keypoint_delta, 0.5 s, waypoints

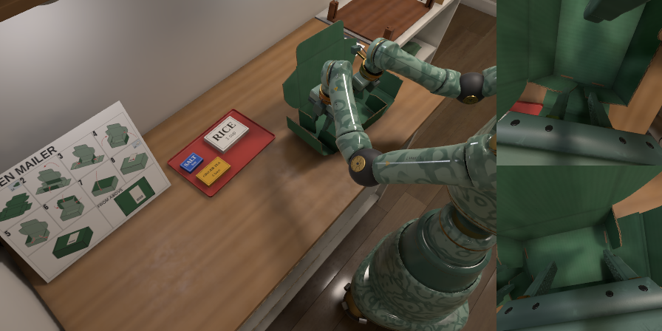R 346 891 935, -18 96 21, 74 -1 67, 87. L 229 905 823, -6 100 6, 65 9 -76, 35. Base. Camera 989, 0 81 59, 100 0 0

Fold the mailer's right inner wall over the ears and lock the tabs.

R583448504511483572438485498 L498510501505500495499500501 B500500500
